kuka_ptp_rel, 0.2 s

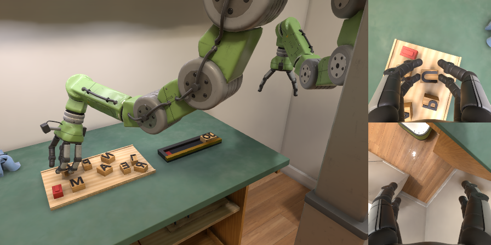R joints 31 -15 70 60 114 156 48, 433 -404 171, 0 0 -100, 82 57 0, 126, tips 18 -74 147, 18 74 147, -18 74 147, -18 -74 147. L joints 22 21 21 54 119 111 -46, 527 491 58, -10 42 -90, 97 24 0, 29, tips 18 23 146, 18 -22 146, -18 -27 148, -18 27 148. Torso joints 766. Base. Camera -263 550 552, 75 -50 -44, -55 -83 0

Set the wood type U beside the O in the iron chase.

L: PTP_REL {A1 -1.62, A2 -3.25, A3 3.94, A4 2.86, A5 -3.10, A6 5.45, A7 -3.19}
L: GRIP(31.5)
L: SET_middle({middle_x 0.0, middle_y 1.2, middle_z -0.3})
L: SET_ring({ring_x 0.0, ring_y -1.1, ring_z -0.3})
